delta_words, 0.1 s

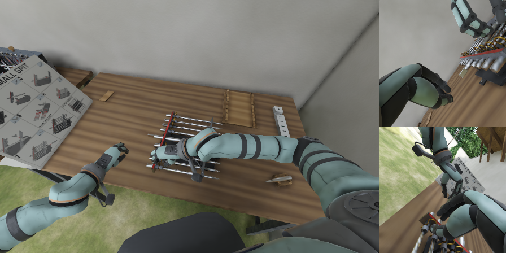R -87 490 231, -28 96 5, -94 -28 17, 18, tips 13 24 104, 17 55 106, 4 55 106. L -227 496 268, 7 83 56, -33 55 -77, 3, tips 13 -31 105, 18 -47 105, 3 -47 105. Base. Camera 613, 2 78 63, 100 -2 0

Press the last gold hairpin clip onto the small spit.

R right 1 down 5 cw 1 tipleft 1 close 1t500500500i500500500m500500500 L right 0 open 1t500500499i499499500m500500501 B500500500
